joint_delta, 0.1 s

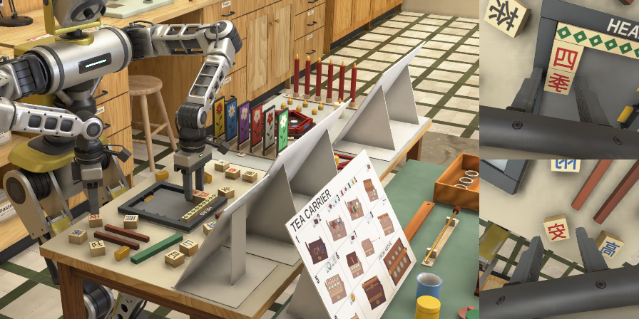R joints 107 61 -126 135 -98 69 24, 299 -220 58, -1 0 -100, 76 -65 -1, 43. L joints 100 11 -120 93 -80 62 83, 421 19 34, 0 0 -100, 10 -99 0, 43. Torso joints 379. Base. Camera 1509 -1317 879, -53 75 -40, 82 58 0

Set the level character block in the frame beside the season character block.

L512504508507509510498500 B500500500
